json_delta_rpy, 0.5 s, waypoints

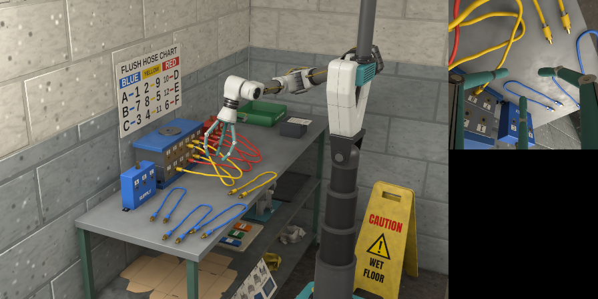R 502 120 150, 12 30 -94, -45 86 22, 59, tips 0 -36 200, 31 18 200, -31 18 200. Base. Camera -649 1847 1027, 50 -78 -38, -84 -54 1

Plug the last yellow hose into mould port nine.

{"arm": {"position": {"x": -71.5, "y": -12.2, "z": -76.8}, "rotation": {"roll": 2.9, "pitch": 4.0, "yaw": 10.2}, "thumb": {"thumb_x": 0.0, "thumb_y": -0.5, "thumb_z": -0.1}, "index": {"index_x": 0.3, "index_y": 0.1, "index_z": 0.3}, "middle": {"middle_x": 0.0, "middle_y": 0.3, "middle_z": 0.0}}, "base": {"forward": 0.1, "left": 0.0, "turn_left": 0.0}}
